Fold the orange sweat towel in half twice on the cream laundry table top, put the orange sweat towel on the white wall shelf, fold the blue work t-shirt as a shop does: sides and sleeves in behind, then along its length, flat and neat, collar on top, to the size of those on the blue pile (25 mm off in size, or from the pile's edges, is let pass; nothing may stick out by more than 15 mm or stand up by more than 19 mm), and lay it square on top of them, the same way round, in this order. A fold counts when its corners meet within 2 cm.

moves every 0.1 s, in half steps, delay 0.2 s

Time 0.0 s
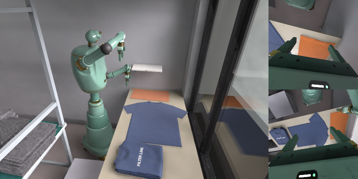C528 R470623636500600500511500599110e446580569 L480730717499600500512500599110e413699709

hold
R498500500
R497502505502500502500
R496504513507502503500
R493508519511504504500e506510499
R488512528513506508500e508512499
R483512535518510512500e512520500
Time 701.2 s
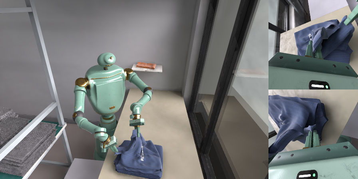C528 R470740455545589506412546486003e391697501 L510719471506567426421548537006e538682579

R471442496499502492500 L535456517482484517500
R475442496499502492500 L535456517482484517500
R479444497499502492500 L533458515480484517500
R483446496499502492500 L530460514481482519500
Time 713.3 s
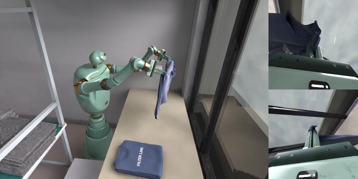C528 R557610512592537509469587461003e452635519 L595628647588542478542409494006e505661676

hold
hold
hold
hold
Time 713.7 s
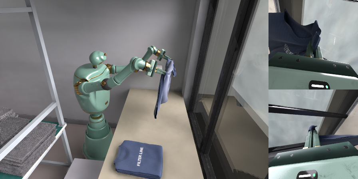C528 R557610512592537509469587461003e452635519 L595628646588542478542410494006e505661677

hold
hold
hold
hold
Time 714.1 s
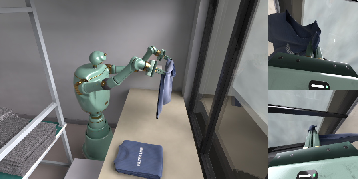C528 R557610512592537509469587461003e452635519 L595628646588542478542410494006e505661676

hold
hold
hold
hold
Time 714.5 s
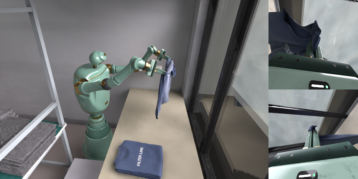C528 R557610512592537509469587461003e452635519 L595628646588542478542410494006e505661676

hold
hold
hold
hold
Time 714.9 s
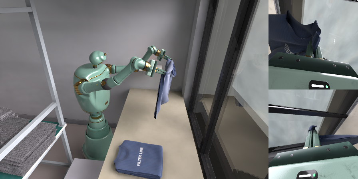C528 R557610512592537509469587461003e452635519 L595628646588542478542410494006e505661676

hold
hold
hold
hold
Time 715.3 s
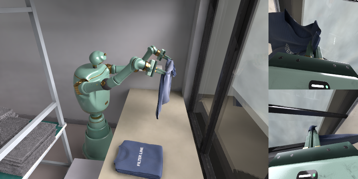C528 R557610512592537509469587461003e452635519 L595628646588542478542410494006e505661676

hold
hold
hold
hold
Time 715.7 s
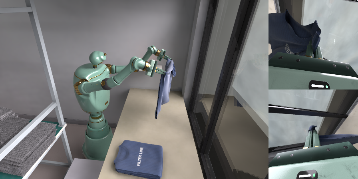C528 R557610512592537509469587461003e452635519 L595628646588542478542410494006e505661676

hold
hold
hold
hold
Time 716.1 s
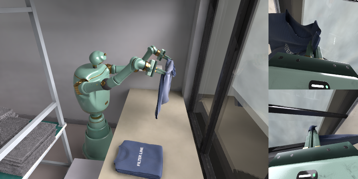C528 R557610512592537509469587461003e452635519 L595628646588542478542410494006e505661676

hold
hold
hold
hold
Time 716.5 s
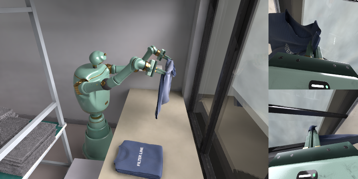C528 R557610512592537509469587461003e452635519 L595628646588542478542410494006e505661676

hold
L501500504500498500500
L501502506500498502500
L501504510502496502500
L503506510502496502500
L503506510502496502500
L504504512502494502500
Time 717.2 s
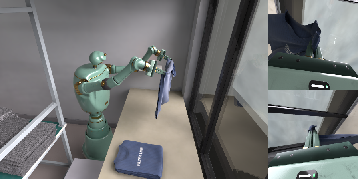C528 R557610512592537509469587461003e452635519 L596629648588543480543410494006e505660677

L504504512502494502500
L501506510502496502500
L501506510502496502500
L504504512503496504500
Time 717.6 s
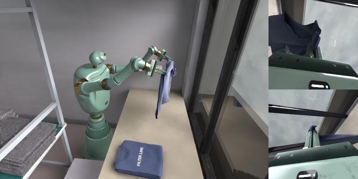C528 R557610512592537509469587461003e452635519 L597630650588545483545411494006e505660677

L504504512503494504500
L503506510
L503506510502496502500
L504506512502496502500
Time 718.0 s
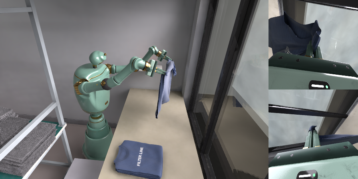C528 R557610512592537509469587461003e452635519 L598632652587547487547412494006e505660677

L502506512502494502500
L502506512502494502500
L504506512503494504500
R498498500 L498496498500500500500
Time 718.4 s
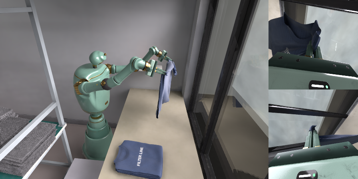C528 R557610512592537509469587461003e452635519 L599633654587548490548412494006e505659677

hold
hold
hold
hold
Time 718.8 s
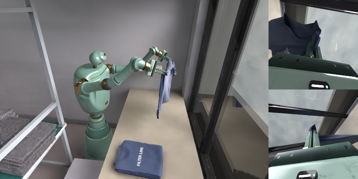C528 R557610512592537509469587461003e452635519 L599633653587548490548413493006e505659677

hold
hold
hold
hold
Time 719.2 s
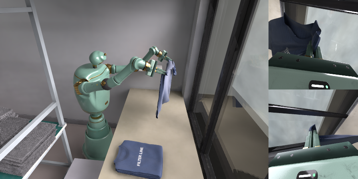C528 R558610512592537509469587461003e452635519 L599633653587548490548413493006e505659677

hold
hold
hold
hold
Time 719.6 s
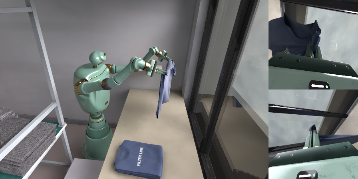C528 R557610512592537509469587461003e452635519 L599633653587548490548413493006e505659677

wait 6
R498502500 L500506502
R498508502498498500500 L503514504
R501516506 L507522503500498500500
R501522508498496502500 L507528503502496502500
R499530506498496502500 L505536503502496502500
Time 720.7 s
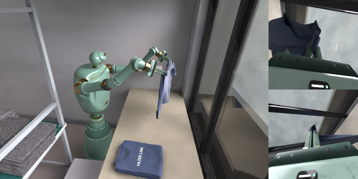C528 R558611513592538510469586460003e452637519 L600635653587548490548413494006e505661677

R499532504496496503500 L503540504502496502500
R498536502496496503500 L496538503
R496538501497496505500 L492538503501498504500
R495540497499496504500 L484538504501500506500
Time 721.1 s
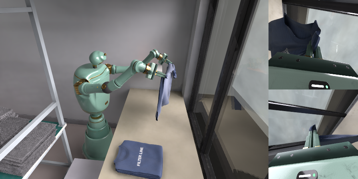C528 R558618514591540512469585457003e453643516 L601643654587550493549413493006e505667678

R495540495499494504500 L477536505501500506500
R495540495498494502500 L470534504501500506500
R493540495496496503500 L468534505501498506500
R493542495497496505500 L466534505501498506500
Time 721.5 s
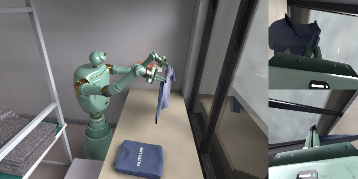C528 R558627514589543515468583455003e452649513 L597652655585552493552415493006e504674681

R493540495497496505500 L466534505501500508500
R493538495497494505500 L467534507
R492538497497492505500 L469534507501500506500
R488536498497490507500 L468534505501500506500
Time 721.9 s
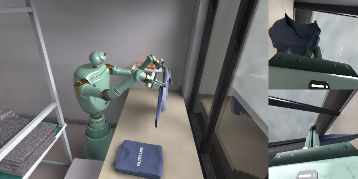C528 R557636513587546516467581452003e451655511 L590659655583556494555417493006e502682685

R482536499497490508500 L470532504501500506500
R478536501497490508500 L470532504501500506500
R474534502497488508500 L468532505501500508500
R470532502497488508500 L468532505
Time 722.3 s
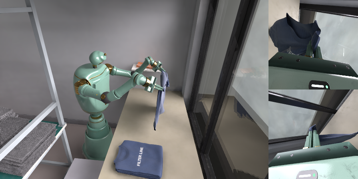C528 R554646513583551522466578448003e450660508 L583667656580559494559419492006e499688688

R468532503495488509500 L468530505501498506500
R468530503495490509500 L471528506501498506500
R470524502497492507500 L475524506501500506500
R478518503499492504500 L480518503
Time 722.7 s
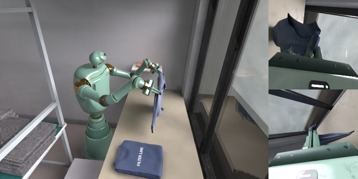C528 R548652513578556527466575443003e447665505 L578673657578562495561421492006e496693691

R484512502499494504500 L486512502
R490506499 L492506501500500502500
hold
L498498502
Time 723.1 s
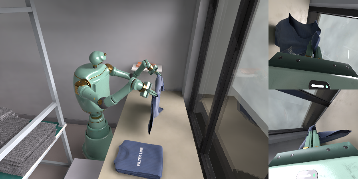C528 R544656514575559530466573441003e445667503 L574677658577563494563423492006e494696692

hold
hold
hold
hold
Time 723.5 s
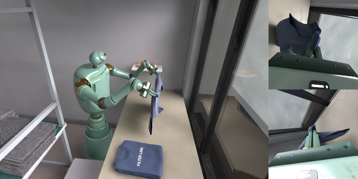C528 R544656514575559530466573441003e445667503 L574677658577564494563423492006e494695692

hold
hold
hold
hold
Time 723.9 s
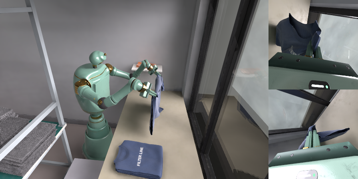C528 R544656514575559530466573441003e445667503 L574677658577564494563423492006e494695692

hold
hold
hold
hold
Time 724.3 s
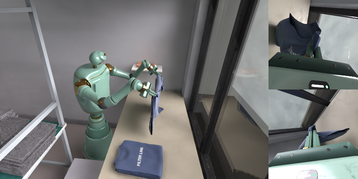C528 R544656514575559530466573441003e445667503 L574677658577564494563423492006e494695692

hold
hold
hold
hold
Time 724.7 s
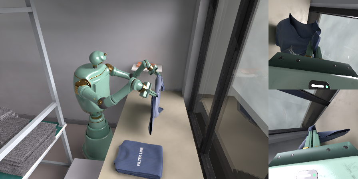C528 R544656514575559530466573441003e445667503 L574677658577564494563423492006e494695692

hold
hold
hold
hold
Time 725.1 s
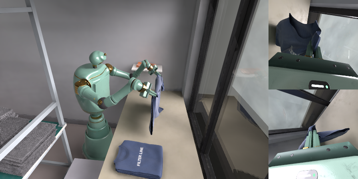C528 R544656514575559530466573441003e445667503 L574677658577564494563423492006e494695692

R492502501500498500500 L492504501
R486510502498496502500 L486510502500500502500
R478518503497492507500 L480518505501500504500
R472524504497488508500 L475524506
R466530505497486508500 L468530505501500504500
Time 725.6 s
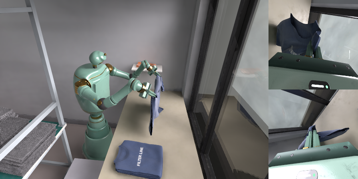C528 R541659514572562532466571439003e444668502 L571680658576565494564424491006e493697693

R462534503497486510500 L464534505501500506500
R460536504496484511500 L464534505501500508500e479524511
R460538504496484511500 L466534505e479524509
R460538504496484513500 L466532505501500506500
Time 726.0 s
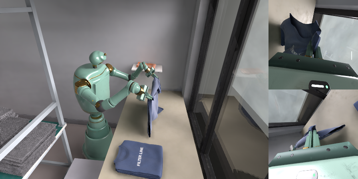C528 R533667515564567538469568433003e441672499 L564687659574567494567426491006e488702697

R460538506496484513500 L466532505501500506500
R460536506496484511500 L469532507499500506500
R460536504497484510500 L468530505499500506500
R460538504497486510500 L470528504501500506500
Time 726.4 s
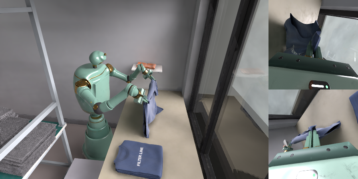C528 R525675516554573543471563428003e437675496 L557695660571570494570429491006e483707700

R460538504497488510500 L470528504501500506500
R460538504497488510500 L472528504
R462536503497488508500 L472528504499500504500e477518509
R462536503497490508500 L472526504e477518507
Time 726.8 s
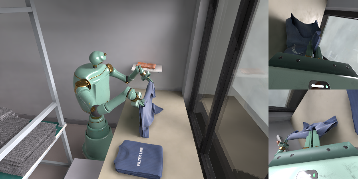C528 R517683517544577546473560425003e432679493 L551701661569572494572431491006e479710704

R462538503497490508500 L474524502501502504500e477514509
R462538503497490508500 L474524502501502504500e479512511
R462538503497490508500 L474524502
R462536502497490508500 L476524503499500504500
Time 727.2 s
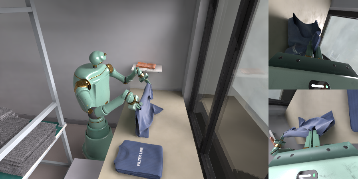C528 R511690518538580547475558422003e427682491 L546706661567574492573432490006e473713706

R462536502497490507500 L478522503
R462538503497490507500 L478522501501500504500
R462536503497490508500 L478520501
R466532501497490508500 L480518503501500504500
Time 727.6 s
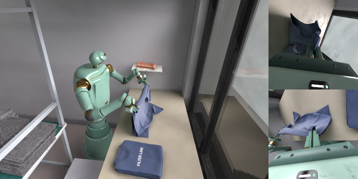C528 R503699519531582548478555420003e421686489 L541711661566575492574434490006e469716708

R470530502499492506500 L484516502
R478522501499494504500 L488512502
R484514500499496504500 L492508501
R490508501 L496502501
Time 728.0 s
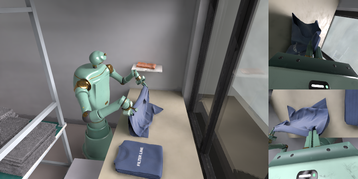C528 R497705519525584549479554418003e417688488 L537714661564576492575435490006e465717710

R496502501
hold
hold
hold
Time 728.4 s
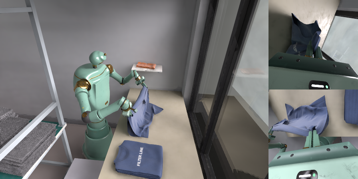C528 R496706519523584549479553418003e417688488 L537715661564576492575435490006e465717710

hold
hold
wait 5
R496502499 L494504503498502502500
R492506499498498500500 L488510504
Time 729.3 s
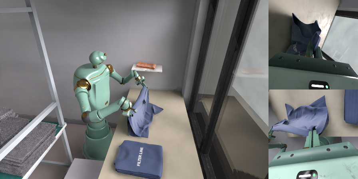C528 R496706519523584549479553418003e417688488 L537715661564576492575435490006e465717710

R488508502 L480518503e478512501
R484512502500498502500 L476522503500500502500e472514502
R480516503500496502500 L470530504499500504500e467514507
R478518503498496502500 L468534505499502504500e461512510
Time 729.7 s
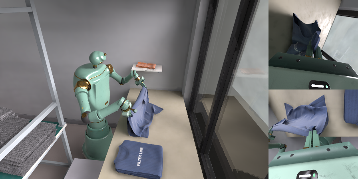C528 R494708520523585548480553417003e415689487 L534718662563577490576436490006e460719711

R478520503 L466534505499502504500e457512510
R478518503498496502500 L467534507499502504500e457510510
R478520501 L467536507499500506500e457510510
R478522503500496502500 L468536505499500506500e457510508
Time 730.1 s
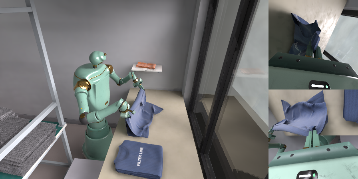C528 R490712520520585549481552417003e411691487 L527725663561578488578438489006e451722713

R478522503 L468534505499502504500e454508507
R476522503498496502500 L468536505499502504500e453508507
R476522501 L468536505499502504500e454506507
R478522503498496502500 L468536505499502504500
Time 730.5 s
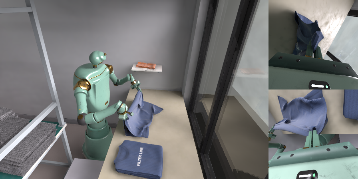C528 R484717521518585549483552416003e406693486 L519734664558581487580441489006e441724715

R478524503498496502500 L468536505497502505500
R476524503498496502500 L468536505
R476524503498496502500 L468536505499502504500
R476526501499496504500 L468536505499502504500
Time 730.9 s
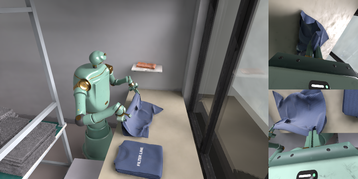C528 R480722522516586549484551415003e402695486 L513741665555582484581443489006e431724716

R476526503 L470536504499502504500
R476524503500496502500 L471536506499500504500
R476524503500494502500 L471538506496500503500e453498497
R476524503 L470538504496502503500e451496497
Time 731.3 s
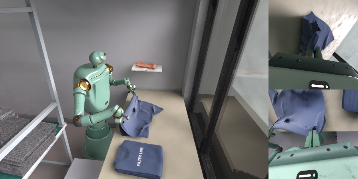C528 R475728523513586549485550415003e398696486 L507749665553583483583445488006e422723717

R477522505498496502500 L470538504
R477522505499496504500 L470536504
R476522503501496504500 L474534504498502502500
R480518503500496502500 L478530503
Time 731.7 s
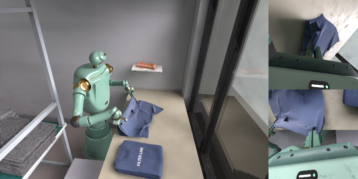C528 R470733524510587549487550414003e394698486 L500757666552583481583446489006e412722716

R484512502 L484522504
R490508501500498500500 L490516501
R494504501500498500500 L494508501
hold
